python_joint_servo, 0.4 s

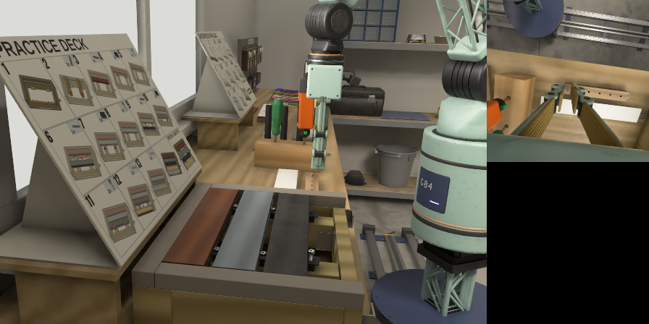R joints -7 27 130 0 23 36, 588 67 68, 0 0 -100, 49 87 0, 17. Torso joints 17. Base. Camera 1185 1057 388, -35 -89 -28, -93 36 3
arm.servo_j([-0.118, 0.476, 2.264, 0.005, 0.403, 0.627])
arm.gripper.move(0.017)
torso.move(0.017)
base.move(0.000, 0.000, 0.000)

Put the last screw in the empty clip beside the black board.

arm.servo_j([-0.119, 0.486, 2.263, -0.002, 0.396, 0.635])
